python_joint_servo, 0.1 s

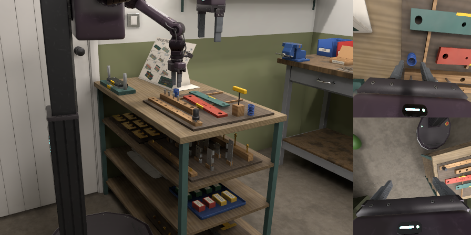R joints 10 126 0 128 -75 35 129, 339 -371 1236, 0 0 -100, 0 100 0, 110. L joints 82 50 -115 82 -58 -2 -47, 488 323 907, 0 0 -100, 17 -98 0, 45. Torso joints 880. Base. Camera -157 -1420 1361, 33 89 -33, 94 -34 1
right.servo_j([0.181, 2.198, 0.002, 2.234, -1.309, 0.603, 2.258])
right.gripper.move(0.110)
left.servo_j([1.426, 0.873, -2.006, 1.438, -1.017, -0.027, -0.816])
left.gripper.move(0.045)
torso.move(0.880)
base.move(0.000, 0.000, 0.000)

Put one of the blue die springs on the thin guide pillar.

left.servo_j([1.391, 0.852, -2.011, 1.399, -0.984, -0.027, -0.828])
